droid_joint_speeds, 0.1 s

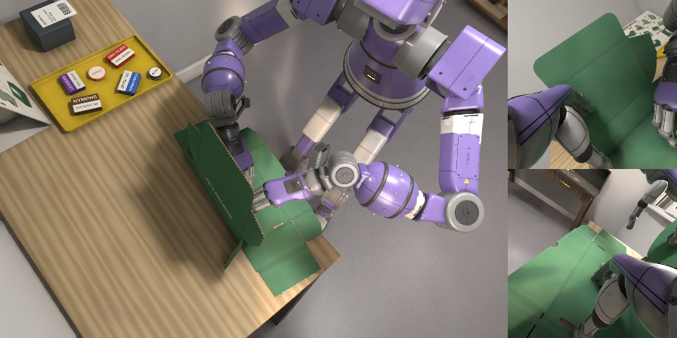R joints 48 40 -30 110 67 -73 -37, 439 -122 16, 1 1 -100, 31 95 1, 82, tips 15 -3 125, 21 94 126, 4 95 125, -13 97 122. L joints 79 41 -64 119 27 -55 44, 530 14 139, 30 -21 -93, -78 51 -37, 83, tips 15 2 124, 21 -96 125, 4 -95 125, -12 -96 122. Torso joints 406. Base. Camera 1014 217 1201, -45 -23 -87, -64 76 13

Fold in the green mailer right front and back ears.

[0.00, 0.00, 0.00, 0.00, 0.00, 0.00, 0.00, 0.30, 0.000, 0.000, 0.000, 0.000, 0.000, 0.000, 0.000, 0.000, 0.000, 0.000, 0.000, 0.000, 0.42, -0.35, -0.03, -0.58, 0.53, -0.15, -0.35, 0.13, 0.000, 0.000, 0.000, 0.000, 0.000, 0.000, 0.000, 0.000, 0.000, 0.001, 0.004, -0.009, 0.000, 0.000, 0.000, 0.00]
